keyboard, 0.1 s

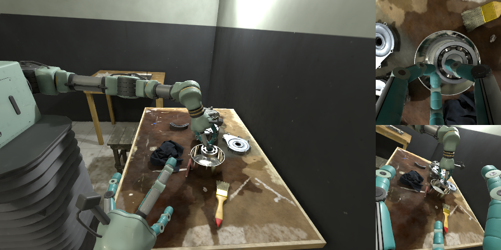R -63 304 249, 20 7 98, 98 2 -20, 142, tips 0 -81 147, 70 40 147, -70 40 147. L 113 435 584, 40 91 -5, -13 0 -99, 14, tips 0 20 147, 8 -9 143, -7 -10 142. Camera 556, 3 51 86, 100 -5 0

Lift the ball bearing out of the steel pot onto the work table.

R> x18 L> a9 w9 x14
